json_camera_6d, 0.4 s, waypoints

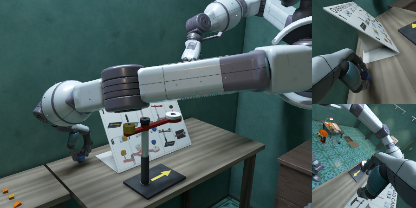R 146 -91 1210, -1 95 31, -43 27 -86, 60, tips 21 18 153, 34 98 155, 9 98 154. L -313 206 1215, -1 95 30, -52 25 -82, 31, tips 21 -30 153, 33 -80 154, 9 -82 154. Camera 627, 1 -95 -31
{"right": {"position": [0.146, -0.091, 1.210], "rotation": [0.903, 0.144, -0.404, -0.428, 0.272, -0.862], "gripper": 0.060, "thumb": [0.021, 0.018, 0.153], "index": [0.034, 0.098, 0.155], "middle": [0.009, 0.098, 0.154]}, "left": {"position": [-0.313, 0.206, 1.215], "rotation": [0.856, 0.160, -0.491, -0.516, 0.254, -0.818], "gripper": 0.031, "thumb": [0.021, -0.030, 0.153], "index": [0.033, -0.080, 0.154], "middle": [0.009, -0.082, 0.154]}}

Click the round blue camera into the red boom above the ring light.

{"right": {"position": [0.146, -0.091, 1.209], "rotation": [0.904, 0.145, -0.403, -0.428, 0.272, -0.862], "gripper": 0.060, "thumb": [0.021, 0.019, 0.153], "index": [0.034, 0.098, 0.155], "middle": [0.009, 0.098, 0.154]}, "left": {"position": [-0.318, 0.165, 1.131], "rotation": [0.837, 0.171, -0.520, -0.548, 0.246, -0.800], "gripper": 0.016, "thumb": [0.022, -0.047, 0.149], "index": [0.032, -0.071, 0.152], "middle": [0.008, -0.073, 0.152]}}
